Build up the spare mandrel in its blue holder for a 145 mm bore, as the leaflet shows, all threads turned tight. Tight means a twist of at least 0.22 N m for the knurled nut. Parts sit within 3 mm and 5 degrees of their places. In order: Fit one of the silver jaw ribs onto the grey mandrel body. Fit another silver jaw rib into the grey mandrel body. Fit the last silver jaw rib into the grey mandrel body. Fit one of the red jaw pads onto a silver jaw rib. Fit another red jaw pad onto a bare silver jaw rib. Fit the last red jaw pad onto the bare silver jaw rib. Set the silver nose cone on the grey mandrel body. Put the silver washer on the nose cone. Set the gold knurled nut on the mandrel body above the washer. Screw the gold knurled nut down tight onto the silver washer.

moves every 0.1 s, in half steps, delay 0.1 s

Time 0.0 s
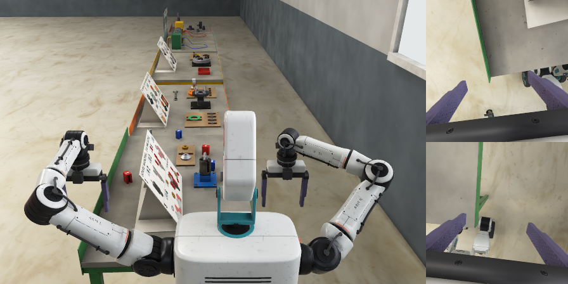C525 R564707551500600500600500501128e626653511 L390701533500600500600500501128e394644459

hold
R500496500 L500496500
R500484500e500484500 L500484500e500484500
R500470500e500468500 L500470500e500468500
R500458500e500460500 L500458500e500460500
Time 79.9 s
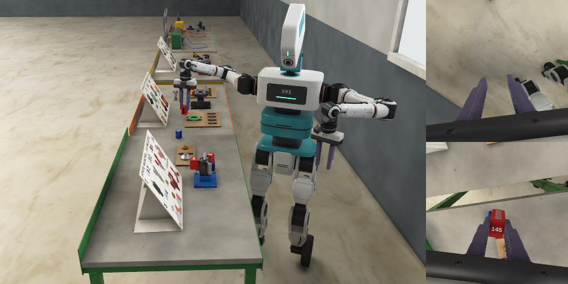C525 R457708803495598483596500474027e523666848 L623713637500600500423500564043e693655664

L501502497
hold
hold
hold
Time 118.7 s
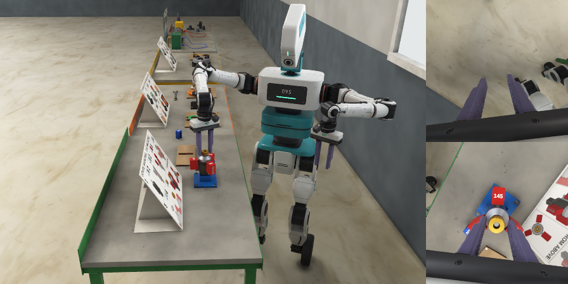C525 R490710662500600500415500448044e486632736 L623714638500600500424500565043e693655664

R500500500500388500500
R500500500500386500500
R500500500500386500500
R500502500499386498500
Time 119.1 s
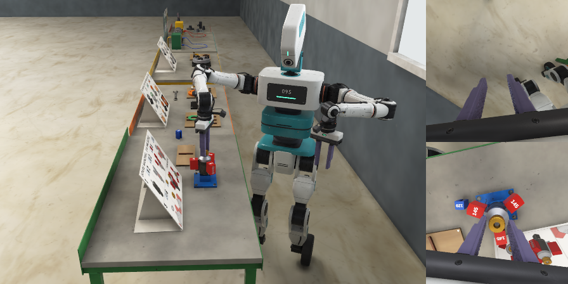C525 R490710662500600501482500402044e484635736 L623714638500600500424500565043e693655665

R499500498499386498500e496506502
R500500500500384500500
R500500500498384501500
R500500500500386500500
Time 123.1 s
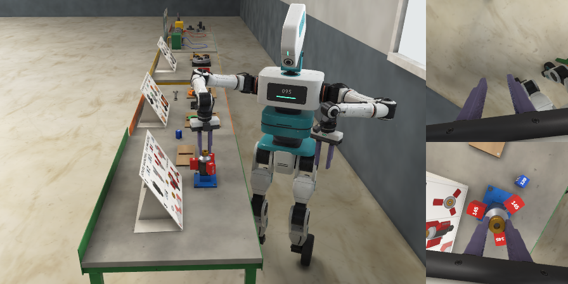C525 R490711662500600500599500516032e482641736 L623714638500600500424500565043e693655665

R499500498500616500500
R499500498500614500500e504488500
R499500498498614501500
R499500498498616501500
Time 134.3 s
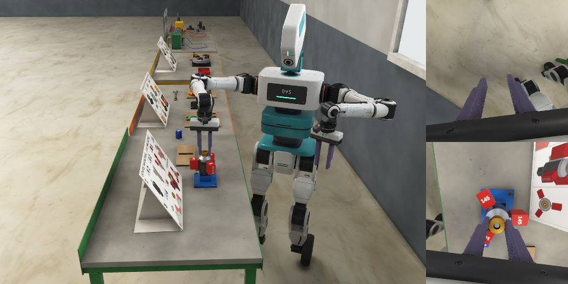C525 R490711662501600500400501509033e481647736 L623714638500600500424500565043e693655665

hold
hold
hold
R498500501500550500500e501490502
R498500501500598500500
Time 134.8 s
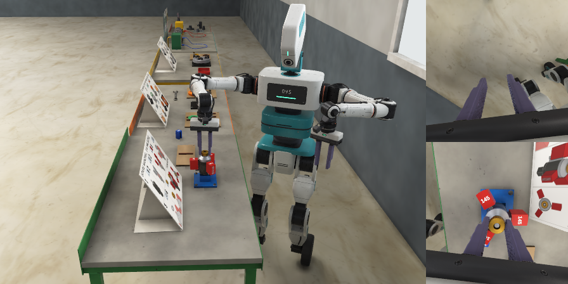C525 R490711662500600500401500514033e481647736 L623714638500600500424500565043e693655665

R500500500500614500500
R500500500500614500500
R500500500501614502500
R500500500501616502500e504490498
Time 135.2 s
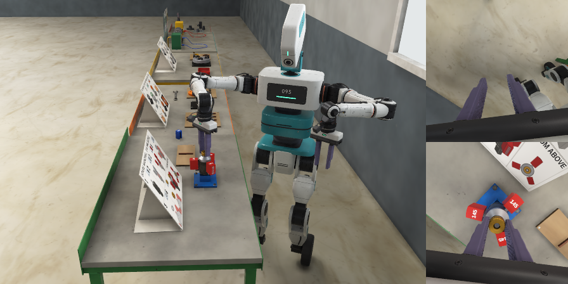C525 R490711662500600500446500584033e481645736 L623714638500600500424500565043e693655664

R500500500500616500500
R500500500500614500500
R502500499500614500500
R501500497500616500500e504486500
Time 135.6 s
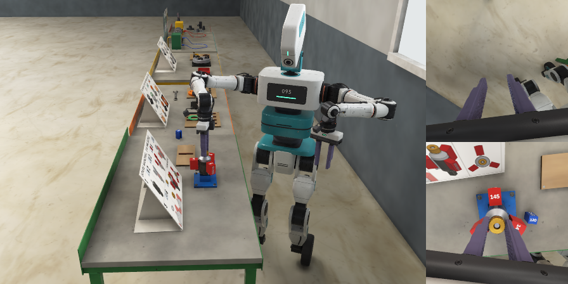C525 R490711662500600500530500595033e481644737 L623714638500600500424500565043e693655665

R501500497500616500500
R501500497500616500500
R499500498500614500500
R499500498500614500500
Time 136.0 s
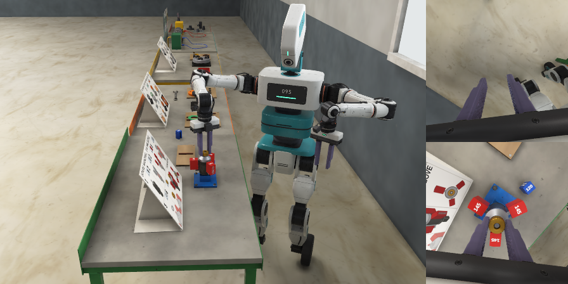C525 R490711662500600500593500537033e482642736 L623714638500600500424500565043e693655665

R499500498500616500500
R499500498500616500500e504486500
R499500498500616500500
R499500498500616500500
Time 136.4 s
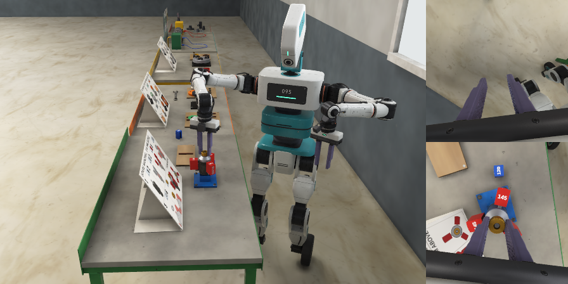C525 R490712662500600500588500452033e482640736 L623714638500600500424500565043e693655665

R499500498500614500500
R499500498500614500500
R499500498501616502500
R499500498501616502500e507484501
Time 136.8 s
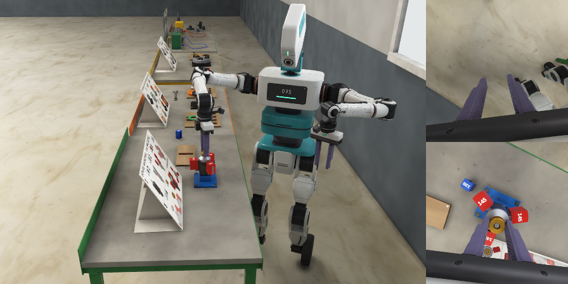C525 R491712662500600500519500402033e483638736 L623714638500600500424500565043e693655665

R497500499500614500500
R497500499500614500500
R499500498501616502500
R499500498501608502511
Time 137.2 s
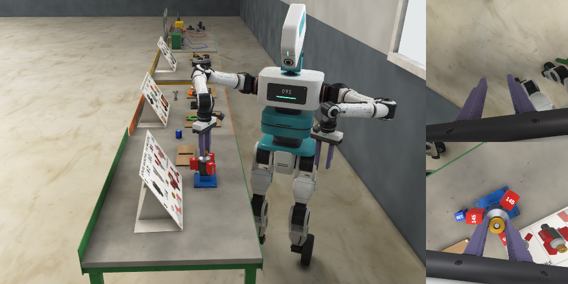C525 R490712662501600500437500423033e484636736 L623714638500600500424500565043e693655665

R498500501500566500500
R498500501500524500500e503492501
hold
hold
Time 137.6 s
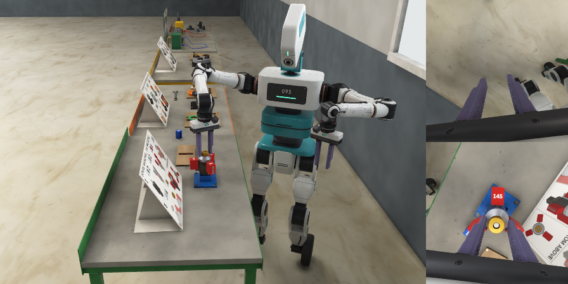C525 R490712662500600500411500455044e485634736 L623714638500600500424500565043e693655665

hold
R500500500500490500500
R500500500500452500500
R500500500500410500500
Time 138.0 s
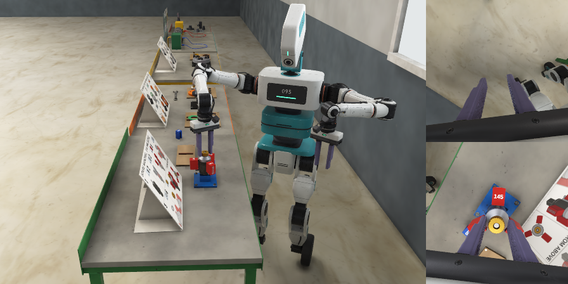C525 R490712662500600500412500452044e485634736 L623714638500600500424500565043e693655665

R500500500500392500500
R500502500500388500500
R500500500500388500500
R500500500500388500500e498506501
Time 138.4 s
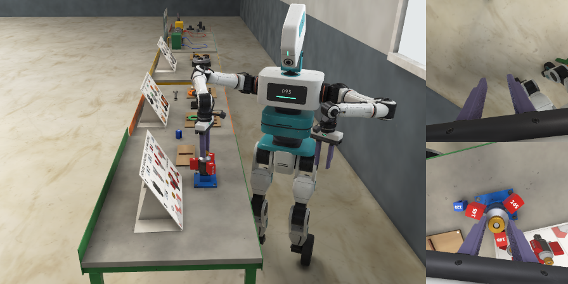C525 R490712662500600500480500402044e484637736 L623714638500600500424500565043e693655665

R500500500500388500500
R500500500500388500500
R498500501500388500500
R500500500499388498500
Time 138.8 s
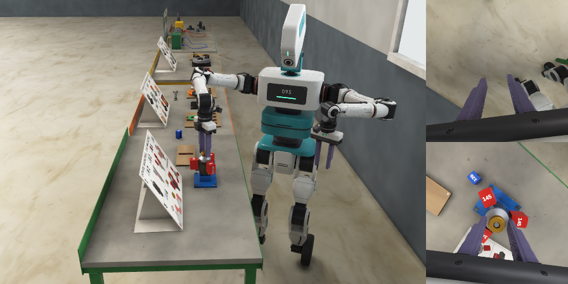C525 R490712662500600500561500420044e483639736 L623714638499600500424500565043e693655665

R500500500499390498500e496506502
R500500500500390500500
R500500500500388500500
R500502500500388500500
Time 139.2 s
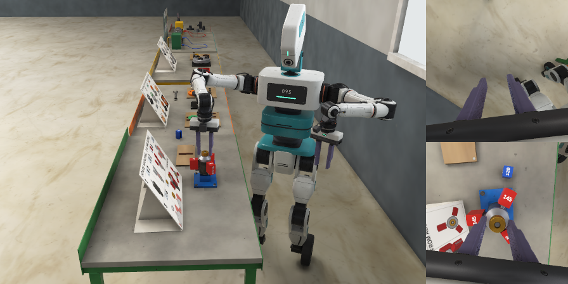C525 R490712662500600500598500482044e482641736 L623714638499600500424500565043e693655665

R500500500500388500500
R500500500500388500500e500500500
R500500500500388500500
R500500500500388500500
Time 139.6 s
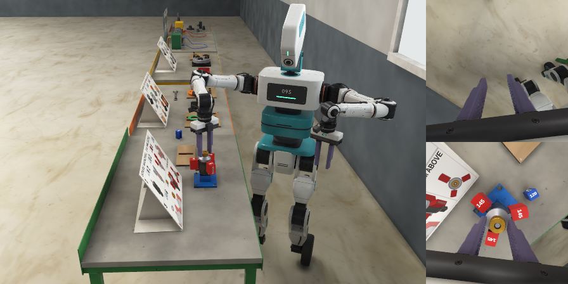C525 R490712662500600500570500571044e482642736 L623714638500600500424500565043e693655665

R500502500500388500500
R500500500500396500460
R500500500500436500460
R500500500500478500460
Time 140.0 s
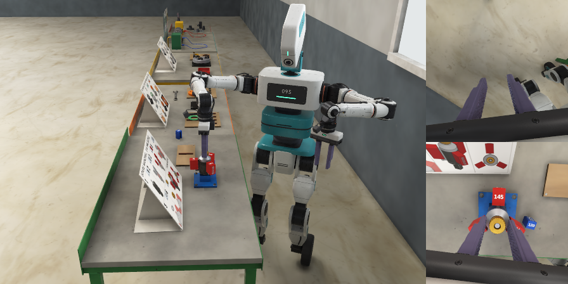C525 R490712662500600500500500600044e481644736 L623714638500600500424500565043e693655665

R500500500
R500500500500500500467
hold
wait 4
R499500498500544500500
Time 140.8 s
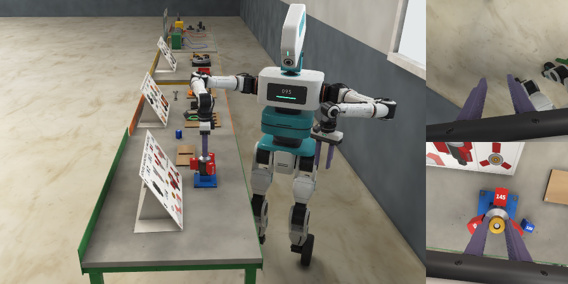C525 R490712662500600500495500600032e481645737 L623714638500600500424500565043e693655665

R499500498500586500500
R499500498500598500500e504488498
R499500498500598500500
R501500497500600500500
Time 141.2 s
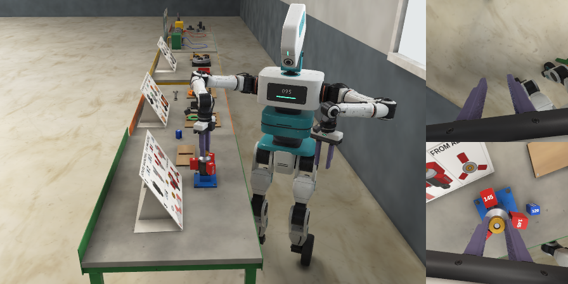C525 R490712662500600500553500585032e481643736 L623714638499600500424500565043e693655665

R499500498500600500500
R499500498500598500500
R499500498500600500500
R499500498498600501500e503488501
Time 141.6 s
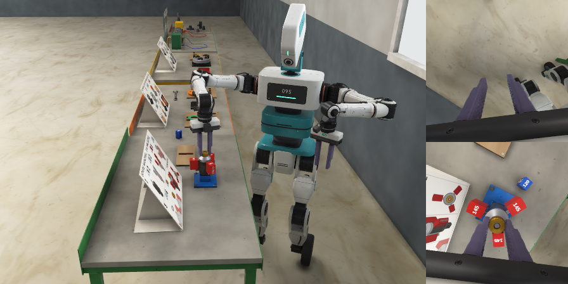C525 R490712662500600501597500525032e482642736 L623714638500600500424500565043e693655665

R499500498498598501500
R499500498498600501500
R499500498500596500500
R498500496500580500500
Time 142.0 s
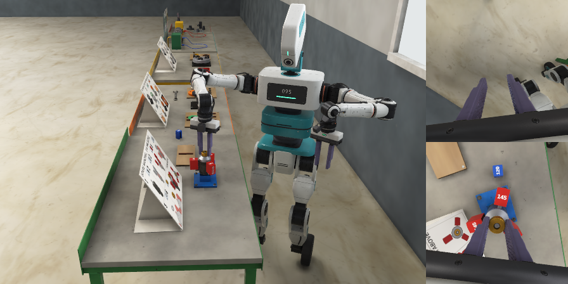C525 R490712662500600500587500452032e482640736 L623714638500600500424500565043e693655665

R499500498500562500500
R499500498498554501500e503488501
R499500498498552501500
R498500496500552500500
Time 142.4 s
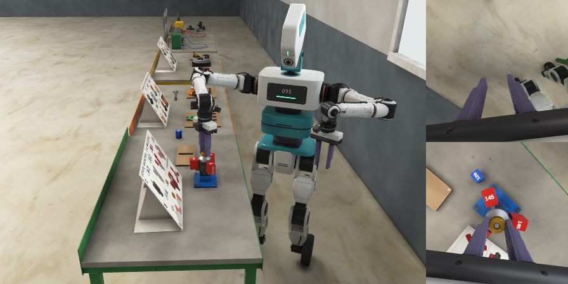C525 R491712662500600500556500417032e483639736 L623714638500600500424500565043e693655665

R498500496500552500500
R499500498500540500500
R502500499500480500500
hold
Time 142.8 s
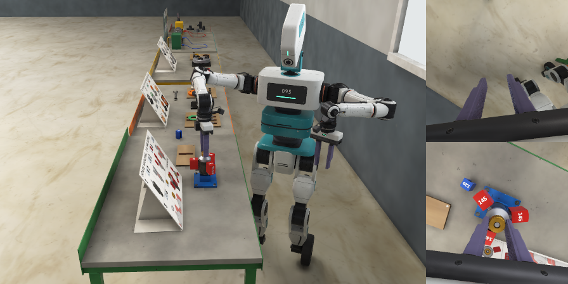C525 R490712662500600500531500405033e483638736 L623714638500600500424500565043e693655664

hold
hold
hold
R500500500500520500500
R502500499500542500500
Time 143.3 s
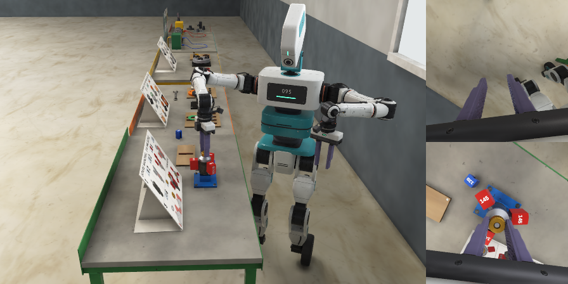C525 R490712662500600500541500409033e483639736 L623714638500600500424500565043e693655665

R502500499500552500500
R502500499500554500500
R502500499500540500500
R500500500500484500500
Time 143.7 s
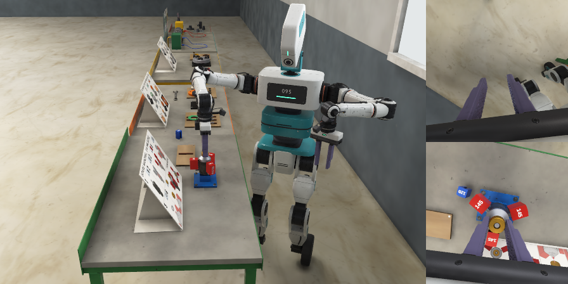C525 R490712662500600500505500400033e483638736 L623714638500600500424500565043e693655665

hold
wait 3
R499500498500498500516
hold
hold
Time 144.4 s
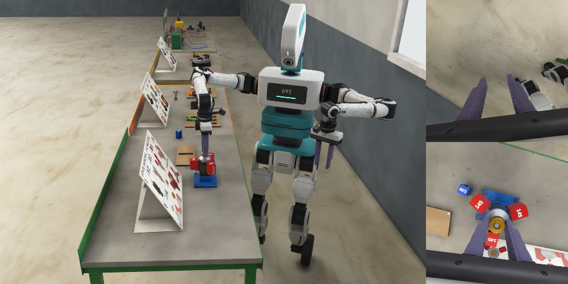C525 R491712662500600500515500401032e483638736 L623714638500600500424500565043e693655665

hold
hold
hold
R501496502
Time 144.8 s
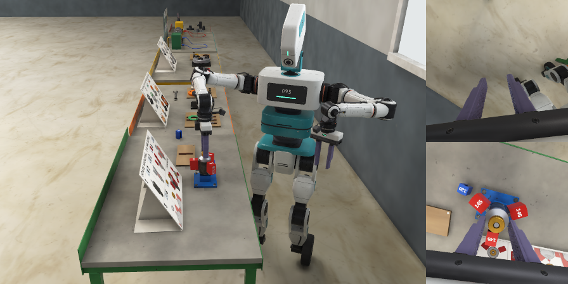C525 R490712662500600500515500401048e483638736 L623714638500600500424500565043e693655665

R501484502
R504464503
R514440504
R535428511500500500540
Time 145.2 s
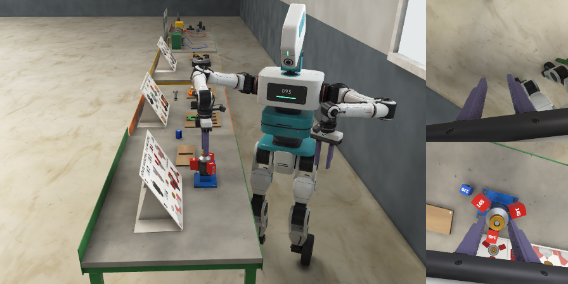C525 R491706662501600500516500401048e483637737 L623714638500600500424500565043e693655665

R569436519500500500540
R597452527500500500540
R606460532501500502540e516462505
R603466531e521462498
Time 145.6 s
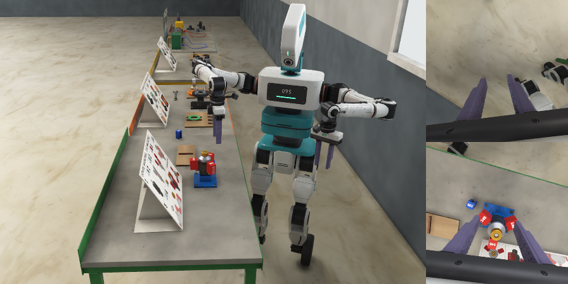C525 R508693667500600499516499401082e485630739 L623714638500600500424500565043e693655665

R595472528
R578478522
R553484514
R530490509
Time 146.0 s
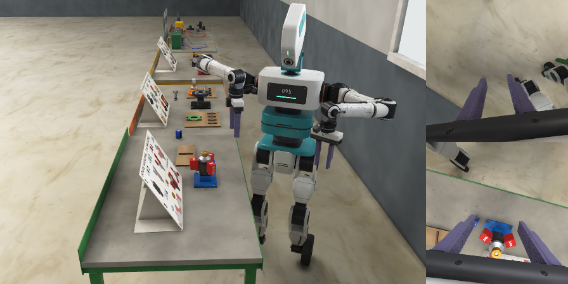C525 R526687673499600500516500401089e489623738 L623714638500600500424500565043e693655664

hold
R503500501
hold
hold
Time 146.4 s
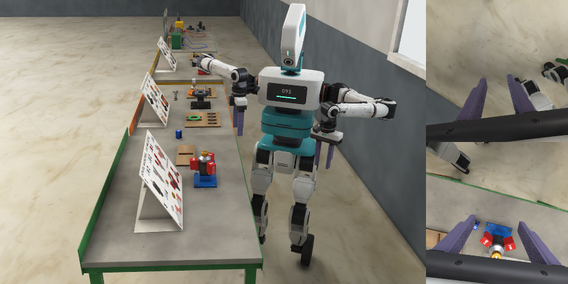C525 R529687673500600500516500401089e490622738 L623714638500600500424500565043e693655665

hold
hold
hold
hold
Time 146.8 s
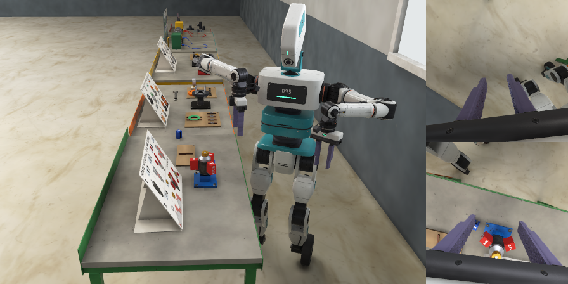C525 R529687673500600500516500401089e490622738 L623714638500600500424500565043e693655665

hold
hold
hold
hold
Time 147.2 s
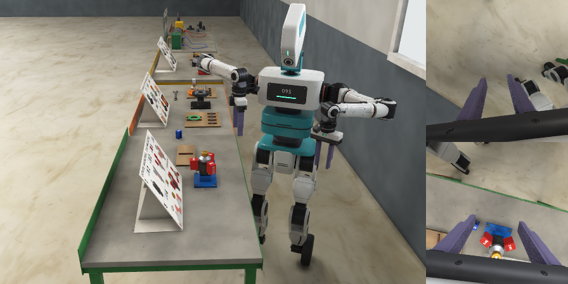C525 R529687673500600500516500401089e490622738 L623714638500600500424500565043e693655665

done
